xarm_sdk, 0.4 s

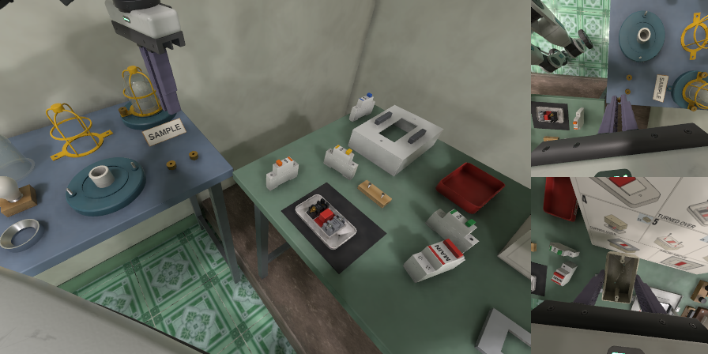R 393 -384 154, 0 0 -100, -44 -90 0, 65. L 483 353 188, 0 0 -100, 35 94 0, 9. Base. Head 21 48. Camera 144 28 457, 63 24 -74, 35 -94 0
right.set_servo_cartesian([392.7, -384.3, 153.6, -180.0, -0.3, -26.1])
right.set_gripper_position(432)
left.set_servo_cartesian([482.5, 352.8, 187.7, -179.9, -0.1, 159.3])
left.set_gripper_position(57)
base.move(0.0, 0.0, 0.0)
head.move(20.6, 48.0)

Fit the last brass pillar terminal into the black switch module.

right.set_servo_cartesian([392.7, -384.2, 153.8, -180.0, -0.3, -26.1])
right.set_gripper_position(400)
left.set_servo_cartesian([482.3, 338.9, 184.6, -179.9, -0.1, 162.3])
left.set_gripper_position(0)
